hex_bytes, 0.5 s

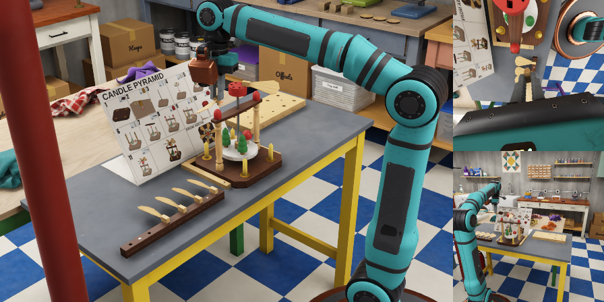R -44 607 1424, -3 100 -7, 91 -1 -41, 12. Base. Camera 904, -1 48 88, 100 3 0

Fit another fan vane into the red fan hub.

B158D55DC7BF822356FEF800800800
